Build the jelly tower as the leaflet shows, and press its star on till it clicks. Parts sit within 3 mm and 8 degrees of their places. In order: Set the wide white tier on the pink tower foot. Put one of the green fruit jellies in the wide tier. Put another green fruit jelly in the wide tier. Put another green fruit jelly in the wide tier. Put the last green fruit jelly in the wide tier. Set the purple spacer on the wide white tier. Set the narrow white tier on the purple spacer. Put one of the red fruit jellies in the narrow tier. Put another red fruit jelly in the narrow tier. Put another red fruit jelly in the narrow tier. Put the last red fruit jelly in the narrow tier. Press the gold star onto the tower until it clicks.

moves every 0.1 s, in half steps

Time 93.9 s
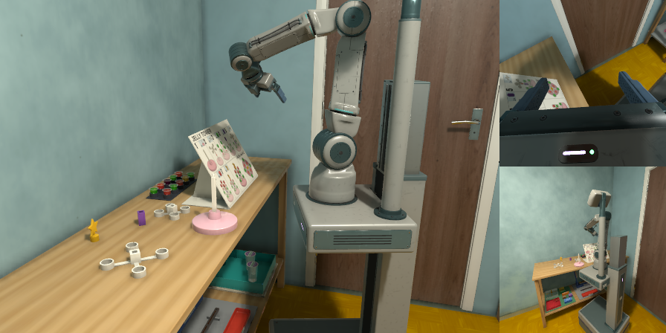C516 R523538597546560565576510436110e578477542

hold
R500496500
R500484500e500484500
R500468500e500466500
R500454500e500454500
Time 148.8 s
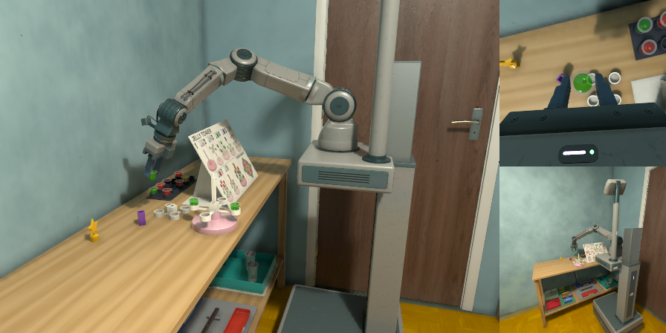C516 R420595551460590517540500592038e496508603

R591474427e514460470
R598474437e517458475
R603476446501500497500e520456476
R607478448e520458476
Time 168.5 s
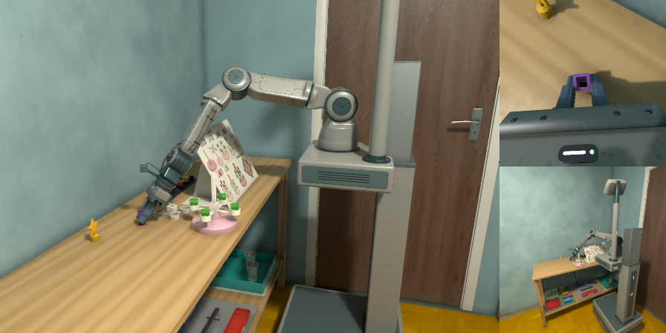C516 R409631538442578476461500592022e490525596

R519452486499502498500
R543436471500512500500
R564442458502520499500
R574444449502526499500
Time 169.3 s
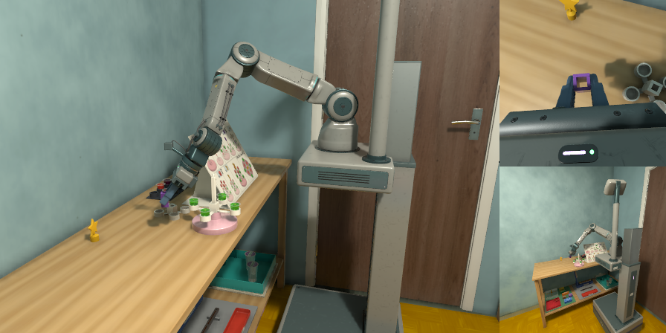C516 R436607522437577492488500599022e496505587

R590440482502528499500e530442469
R593442494502528499500e535440476
R596442506500528500500e539440483
R594442519502526499500e541438491
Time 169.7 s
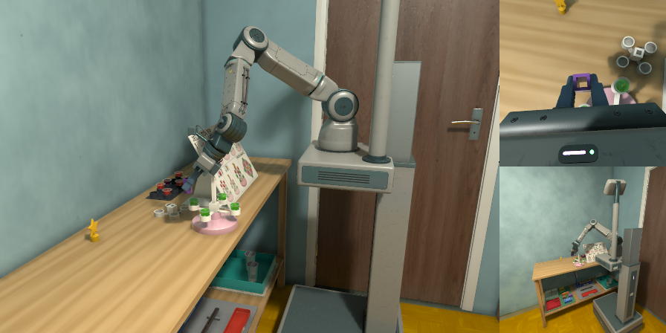C516 R455595521437577504507501600022e503493583

R594442526502526499500
R592444530501528497500
R590448531501528497500
R575456526502522499500
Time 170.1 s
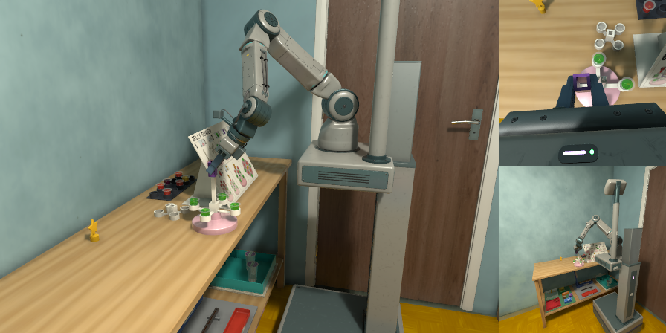C516 R473584527439578516525500597022e513480582

R557468519500516500500
R529484513500510500500
R510494505
hold
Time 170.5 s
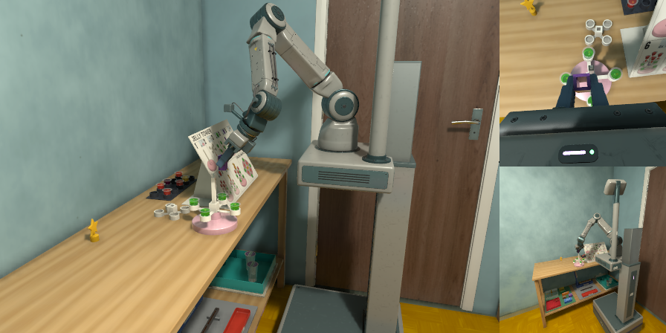C516 R479581529440578519531500595022e518475581

hold
hold
R482506513e491508515
R467512527
R459518537
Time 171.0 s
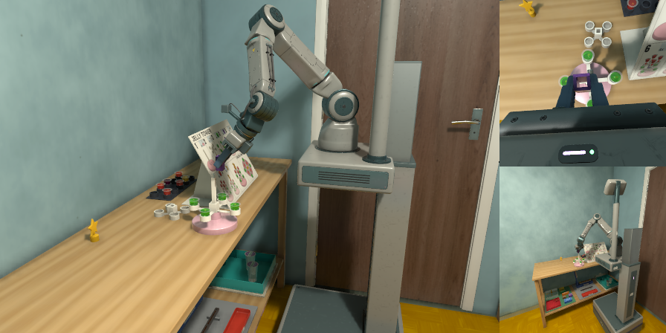C516 R477582530440578519531500595022e516477583

R466520533500498500500
R478524521
R489526512
R495528503
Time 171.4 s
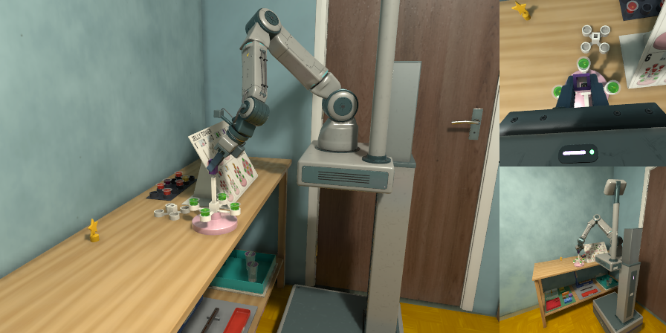C516 R471587536440578519530500595022e514479586

R500526500
hold
R503506501
hold
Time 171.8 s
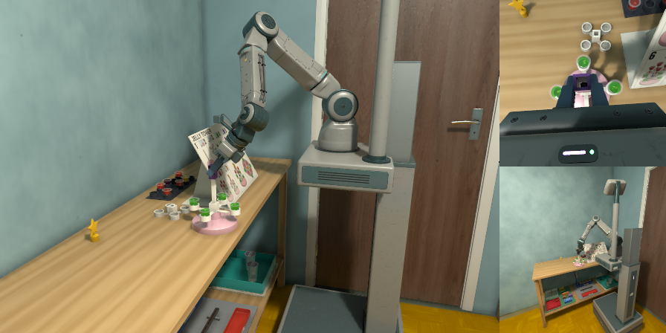C516 R470590536440578519530500595022e512481585

R500500500
hold
R500514500
R501540502
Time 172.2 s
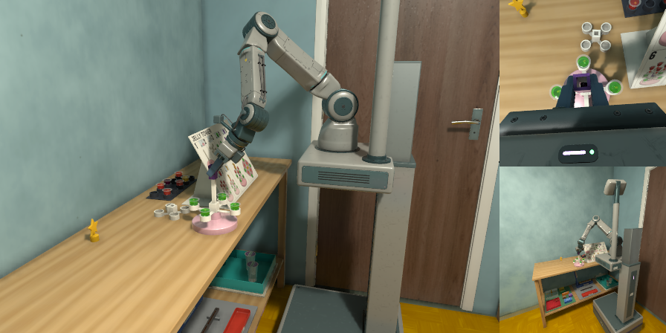C516 R470591536440578519530500595022e511482585

R501562502e461550487
R500574500e457560484
R501568502e463556483
R501550502e476544484
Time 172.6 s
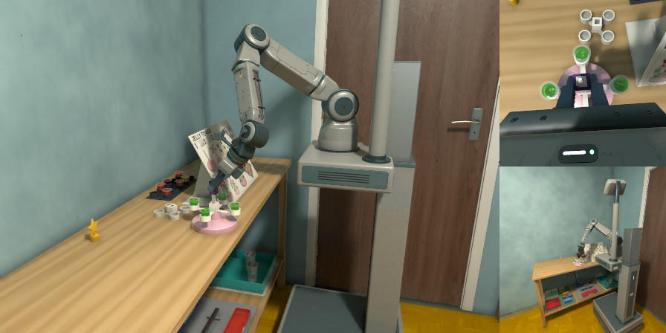C516 R470605536440578519530500595022e504492582

R500534500
R500526500
R500520500
hold
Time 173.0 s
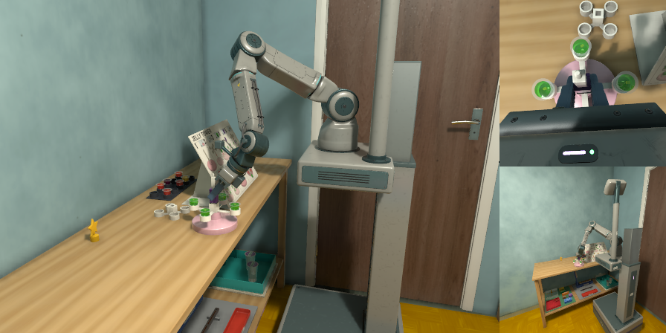C516 R470611536440578519530500595022e501497580

hold
hold
R501500502501500502524
hold
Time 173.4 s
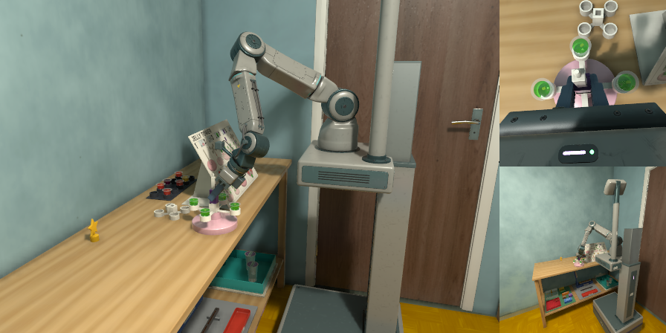C516 R470611536439577519530500595022e501497580

R500500500500500500500
hold
hold
hold
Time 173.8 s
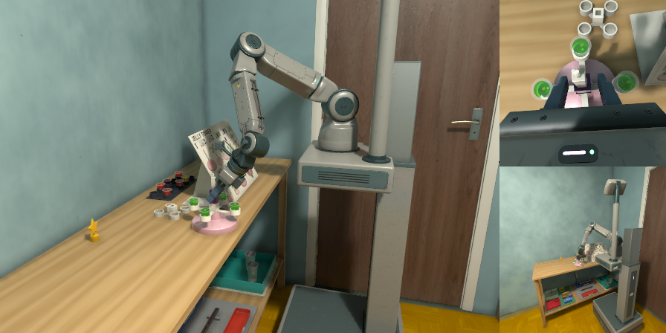C516 R470611536439577519530500595046e501497580

R500476500
R500448500
R500420500498502497500e537438526
R497410502497504492500e544432536
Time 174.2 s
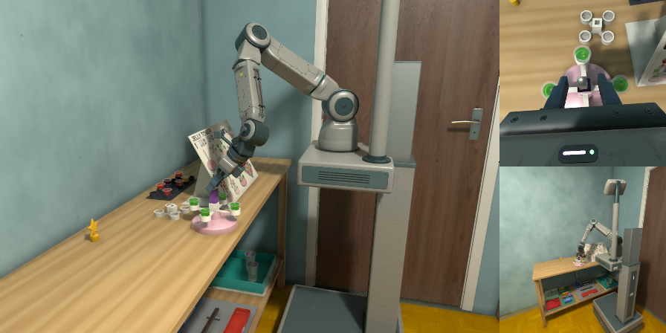C516 R470600536441578519531501595046e505490582

R476422518496506490500e539444544
R452448532496506490500e525466548
R431490545496506490500e499500548
R420522550496506490500e480526543
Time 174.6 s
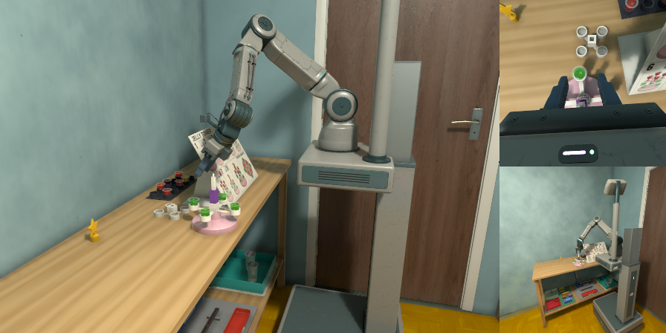C516 R460592543447583519535500594046e510483592

R419540552496506490500e470540540
R418542553496506490500e470544540
R419540552496506493500e471546537
R421542554496506493500e472550534
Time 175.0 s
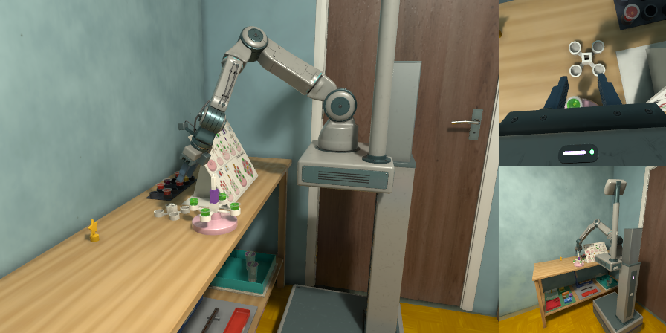C516 R446599553453586520538500592046e504492599

R426548548495506492500e471554530
R436554542496506490500e472558522
R459556528e475552513
R480548513498502497500
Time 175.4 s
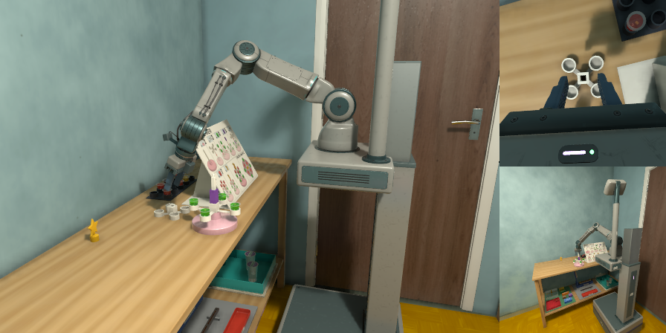C516 R433611561460589519542499591046e498503604

R495530503
hold
hold
hold
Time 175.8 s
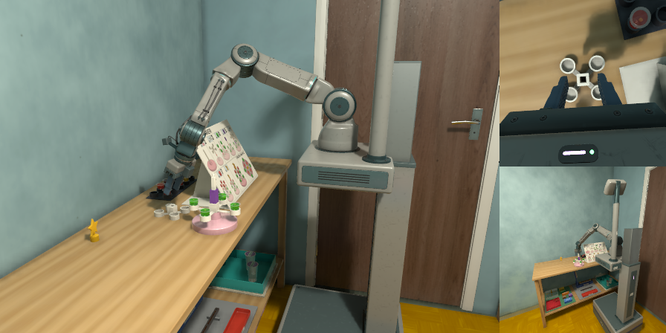C516 R432614562460590519542500591046e497506604

hold
hold
R498526501499502498492
R496552500
R496568500
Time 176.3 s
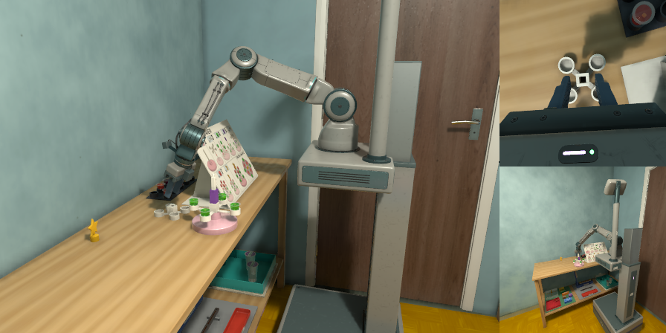C516 R432619562461590519543500590038e495509603

R497562499
R500556500e486540492
R499548503e488538496
R501532502e492526498
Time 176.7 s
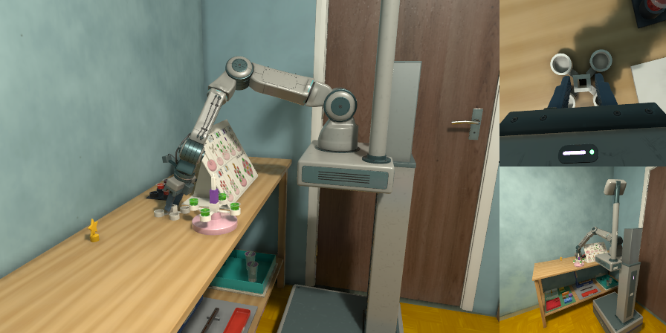C516 R431630562461590519543500590038e492518602

Re497510499
hold
hold
hold
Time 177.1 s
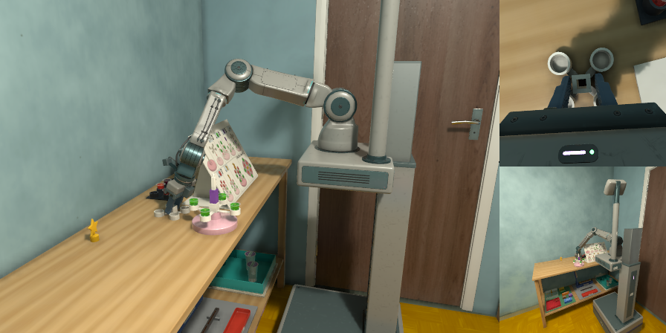C516 R431632562461590519543500590038e492519601

R500498500500500500462
hold
R500500500
hold
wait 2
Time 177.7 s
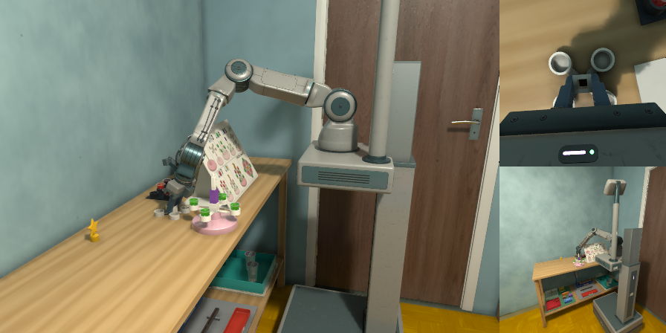C516 R431632562461590519543500590025e492519601

R500474496
R496446490
R491416475500498500500
R490406461500496500500e516450492
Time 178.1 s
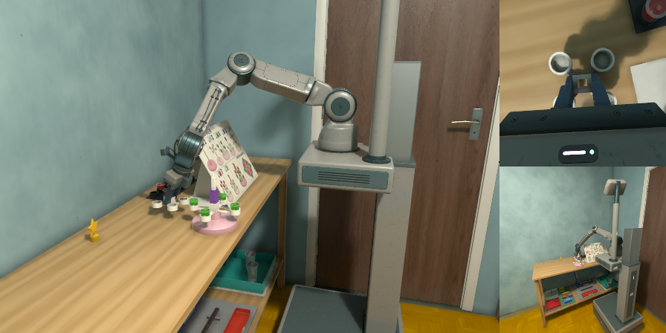C516 R431623560461590519543500590025e494513601

R494400452500494500500e518450491
R504400453500494500500e521448489
R528406454500494500500e526442489
R552416456500494500500e531436490
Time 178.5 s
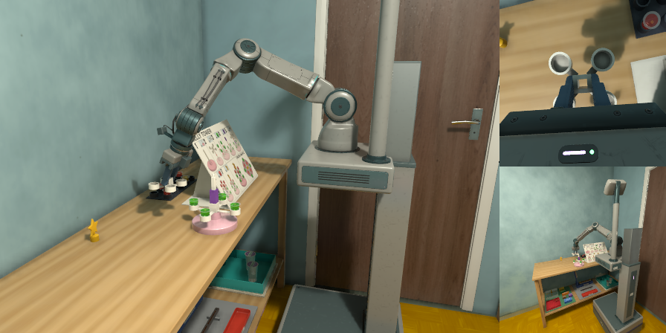C516 R434601549460590517538500592025e498501599

R576430462e536434494
R589440468500496500500e539434495
R595448471502494499500e542436495
R597450470e543440494
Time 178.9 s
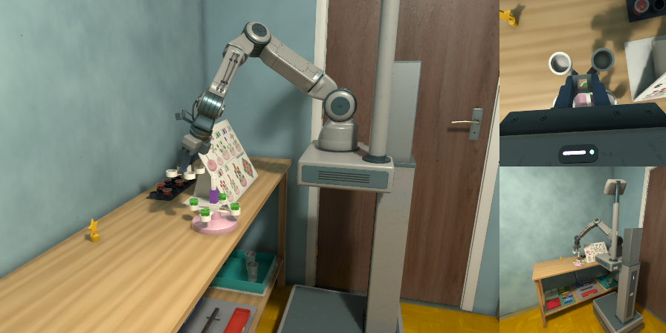C516 R451589542459590516535500594025e506488598

R597450470499496498500
R598450472499496498500
R598454472499494498500
R594466473502494499500
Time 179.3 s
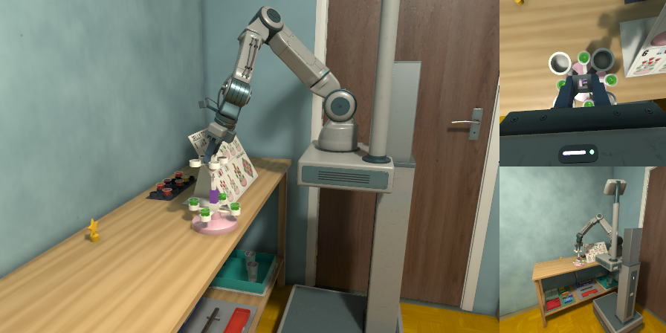C516 R471579536458590513531500595025e517476596

R567498479e517484485
R538526488499498498500
R514530496499498498500
hold
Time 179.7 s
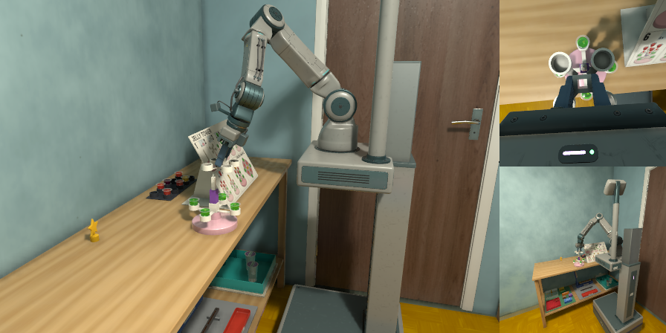C516 R478582534458590513529500596025e518475593

hold
hold
hold
R479510508
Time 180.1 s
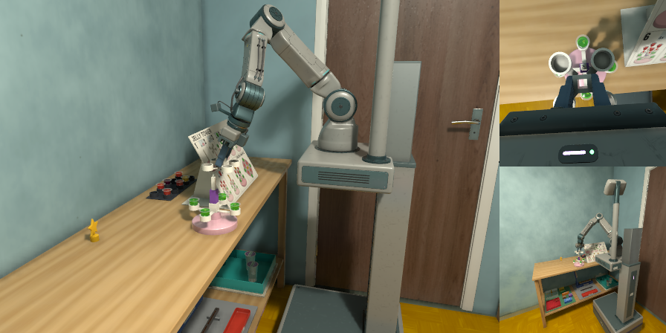C516 R478582534458590513529500596025e518475593

R460522515
R460530515
R475530509
R493532504
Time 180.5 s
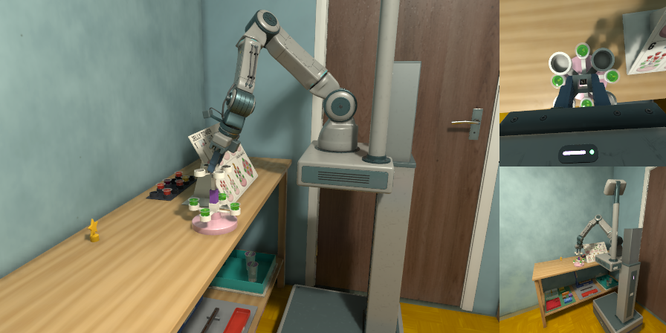C516 R472588536458590513530500596025e514479594

R498530501
R500520500
hold
hold
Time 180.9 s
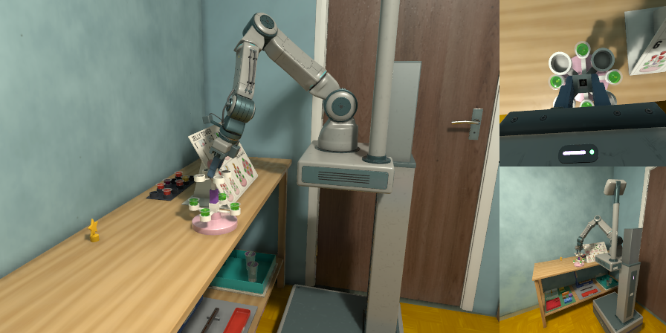C516 R471592536458590513529500596025e512481593

hold
hold
R501518502502500499500
R501534502
R501540502e476528496
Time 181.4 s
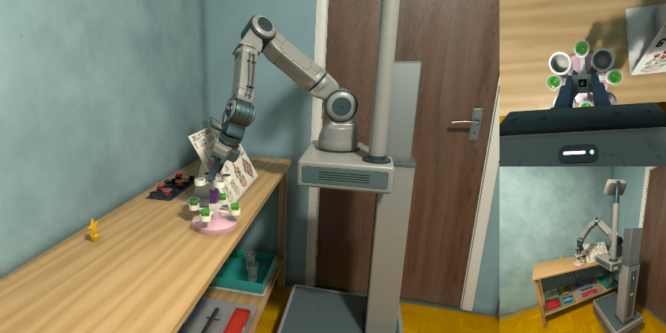C516 R471595536459590513529499596025e510483592

R503530501
R503524501
R501520502
hold
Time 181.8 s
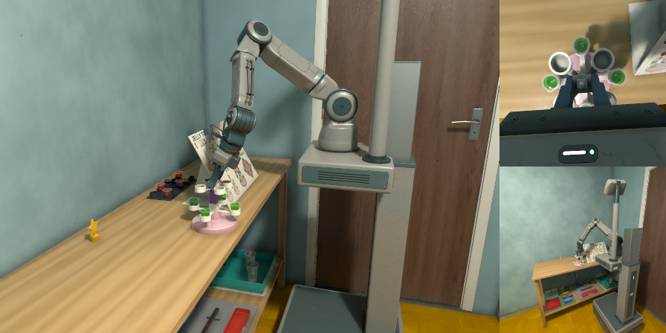C516 R472601536458590513529499596025e507487591

R501504502499500498500
hold
hold
R501500502502500499517
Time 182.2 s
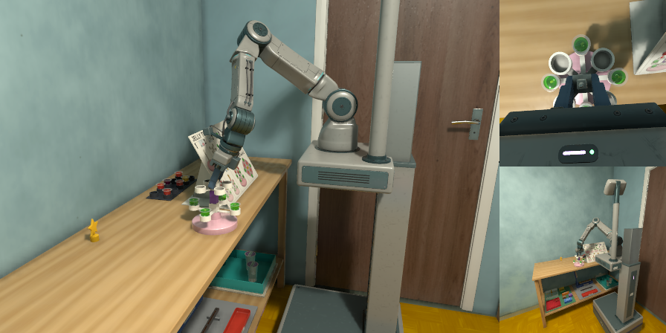C516 R472601536459590513529500596025e506488591

hold
hold
hold
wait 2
R500474500
